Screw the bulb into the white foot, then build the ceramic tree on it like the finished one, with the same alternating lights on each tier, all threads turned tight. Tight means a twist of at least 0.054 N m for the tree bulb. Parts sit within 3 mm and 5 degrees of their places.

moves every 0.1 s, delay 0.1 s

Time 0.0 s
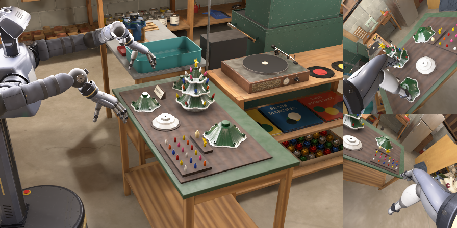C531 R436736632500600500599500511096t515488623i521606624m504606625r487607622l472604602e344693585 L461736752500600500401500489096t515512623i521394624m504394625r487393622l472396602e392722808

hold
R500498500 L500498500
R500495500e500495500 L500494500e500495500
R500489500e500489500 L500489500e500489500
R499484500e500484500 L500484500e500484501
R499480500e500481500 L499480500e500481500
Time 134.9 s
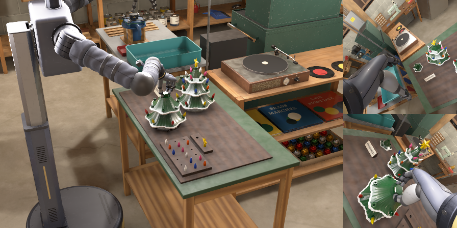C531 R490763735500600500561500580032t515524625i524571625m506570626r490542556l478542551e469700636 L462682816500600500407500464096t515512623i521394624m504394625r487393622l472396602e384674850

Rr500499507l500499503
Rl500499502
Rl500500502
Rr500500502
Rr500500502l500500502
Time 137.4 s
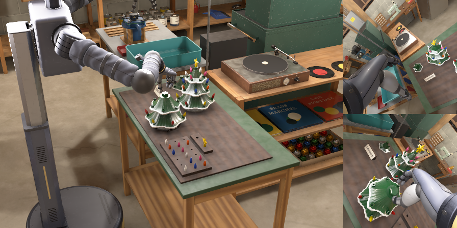C531 R489756735500600500561500580043t515518625i524576625m507576626r490541566l478539560e470696636 L462682816500600500407500464096t515512623i521394624m504394625r487393622l472396602e384674850

hold
R501498493500501500500t500509500i500491500m500491500
R502497484500503500500t500513500i500488500m500487500
R504498471500507500500t500503499i500499499m500498499
R505501460500511500500t500510498i499495499m499495498r500500499l501501498
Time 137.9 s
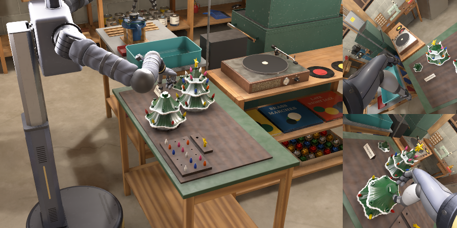C531 R490755732500600500562500578029t515525625i524569626m507569626r490541566l478539560e469695633 L462683816500600500407500464096t515512623i521394624m504394625r487393622l472396602e384674850

R506504452500515500500t500501500i500499500m500498500r500499500l501500500
R507508448500517500500t500510498i500493499m500492499r500500499l500500499
R507511447500518500500t501514496i499491498m500491498r500500497l500500498e476492465
R507513447500518500500t500499500i500500501m500499500r500500501l500500501e476490469
R507516448500518500500t500504499i500499500m500498499r500500499l501500500e477490473
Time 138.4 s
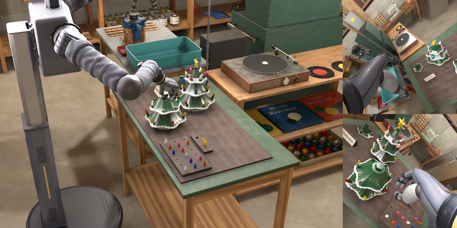C531 R494758706500600500581500558011t516536622i523562624m506561624r490540564l479539558e458692614 L462682816500600500407500464096t515512623i521394624m504394625r487393622l472396602e384674850

R506519450500518500500t499492503i501503501m500504502r500500502l500500502e478493477
R506523451500518500500
R507527453500517500500
R506532457499517500500
R505538462499518500500t500499500
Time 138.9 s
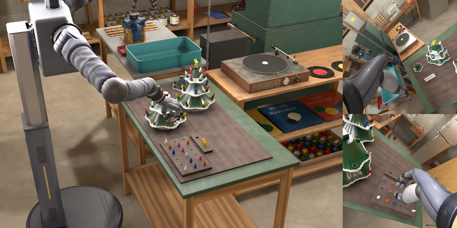C531 R497769679500600501596499528017t515531624i524563625m506563625r490540566l478539560e447689602 L462682816500600500407500464096t515512623i521394624m504394625r487393622l472396602e384674850

R504543471500517500500
R503546479500515500500
R502542488500510500500
R500535496500505500500e506518512
R500525500
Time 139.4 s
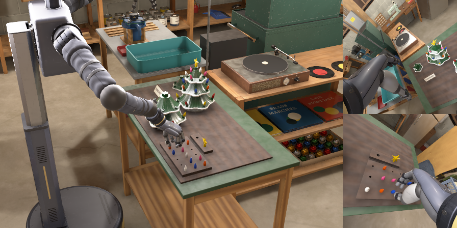C531 R500792665500600500600500500018t515530624i524563625m506563625r490540566l478539560e446697605 L462682816500600500407500464096t515512623i521394624m504394625r487393622l472396602e384674850

R500516500499501500500
R499508500
hold
hold
Rt500505500i500496500m500495500
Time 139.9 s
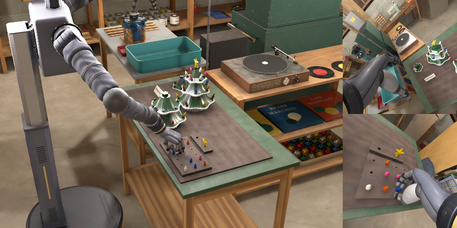C531 R499800664500600500600500498018t515531624i524563625m506563625r490540566l478539560e447702608 L462682816500600500407500464096t515512623i521394624m504394625r487393622l472396602e384675850

hold
Ri500496500m500494500
Rt500505500i500496500m500494500
Rt500505500i500496500m500494500
Rt500500499i500496500m500499499
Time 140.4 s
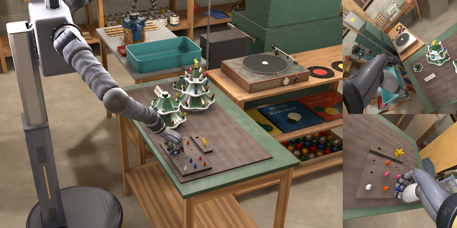C531 R499800665500600500600500498007t515535625i524558625m506556626r490540566l478539560e447702608 L462682816500600500407500464096t515512623i521394624m504394625r487393622l472396602e384675850

Rt500500499i500495500m500500499
Ri500495500
Rt500505499i499500499m500497499
Rt501510498i499499499m500495499r500500498l501500498
Rr500500497
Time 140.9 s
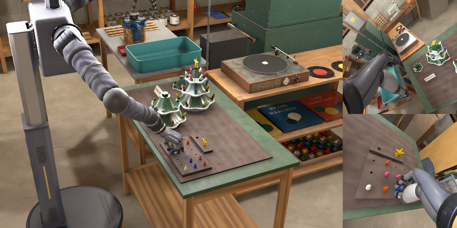C531 R499800664500600500600500498005t515535624i524555625m506556625r490540566l478539560e447702608 L462682816500600500407500464096t515512623i521394624m504394625r487393622l472396602e384675850

Rt501506498m500497498l501500497
R500497500i499497499m499496498r500500497
R500490500r500500497l500500497
R502484503r500500497
R504483509500499500500t500506499r500501498l500501498
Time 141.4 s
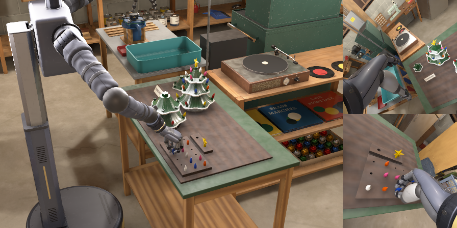C531 R499797665500600500600500498004t515536624i524555625m506555625r490540561l479539556e447701607 L462682816500600500407500464096t515512623i521394624m504394625r487393622l472396602e384675850

R507483520499496501500r500501498
R512482531498494502500l500501499
R516481539498491503500t500507498r500501499l500501499
R518480545497489504500r500501499l500501499
R518480548496489503500e526501530
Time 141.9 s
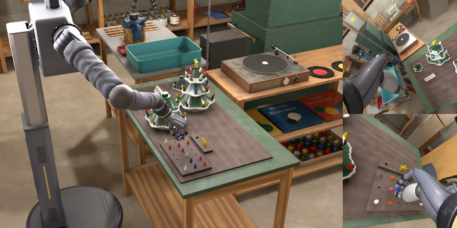C531 R505787679497600497600504509004t515536624i523555625m506555625r490541559l478541553e452700611 L462682816500600500407500464096t515512623i521394624m504394625r487393622l472396602e384675850

R517480548496489503500r499501499l500500499e527500534
R515480548496489503500e525499535
R511480550496489503500t500507498
R506480551496489503500i499496498r500500499
R501479550496488502500m500496498
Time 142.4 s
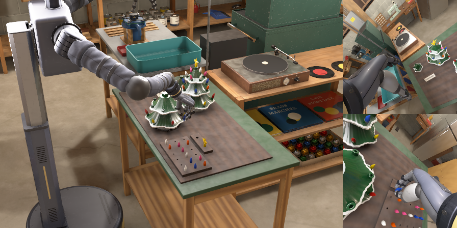C531 R513776706492599488595511529004t515536624i523555625m506555625r490542558l478541552e466700630 L462682816500600500407500464096t515512623i521394624m504394625r487393622l472396602e384674850

R496479550496488502500l501501499
R491480550496489502500e516493539
R485480549496489502500
R481480547496489502500
R478482546496489501500
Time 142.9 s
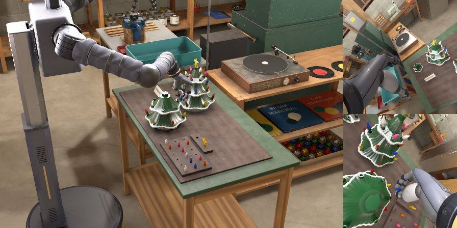C531 R508765733492597478586518548004t515536624i523555625m506555625r490542557l479542552e475698651 L462682816500600500407500464096t515512623i521394624m504394625r487393622l472396602e384675850

R475484545495489501500
R474490542495490501500e503494541
R476498537496491501500
R480510525497493501500
R486521510498495500500
